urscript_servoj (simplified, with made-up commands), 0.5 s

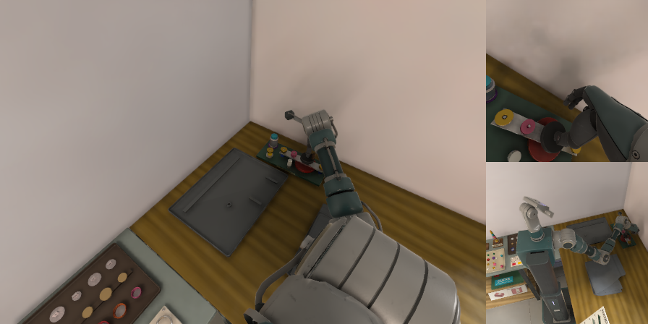R joints -2 37 41 85 3 -81 47, 334 -684 82, 1 -1 -100, 8 -100 1, 56, tips 15 11 125, 24 82 126, 7 82 125, -10 40 65, -22 40 59. Torso joints 763. Base. Head -46 48. Camera 106 -62 682, 47 -48 -75, -72 -70 0
servoj([-0.0345, 0.6503, 0.7140, 1.4830, 0.0476, -1.4178, 0.8168])
rq_move(107)
set_thumb([0.015, 0.011, 0.125])
set_index([0.024, 0.082, 0.126])
set_middle([0.007, 0.082, 0.125])
set_ring([-0.010, 0.040, 0.065])
set_little([-0.022, 0.040, 0.059])
set_torso([0.763])
set_base([0.000, 0.000, 0.0000])
set_head([-0.7972, 0.8379])

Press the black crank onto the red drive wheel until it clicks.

servoj([-0.0308, 0.6398, 0.7036, 1.4521, 0.0369, -1.3821, 0.8239])
set_ring([-0.010, 0.040, 0.066])
set_base([0.000, 0.000, -0.0003])
